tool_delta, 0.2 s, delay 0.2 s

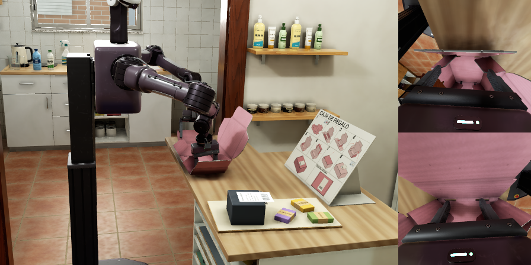R 58 687 1770, 12 98 13, -96 15 -23, 69. L -3 617 2013, 3 86 -50, 99 4 12, 110. Base. Camera 1583, 1 29 96, 100 -4 0

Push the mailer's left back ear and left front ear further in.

R500501507502500500501 L495499512491500498490 B500500500
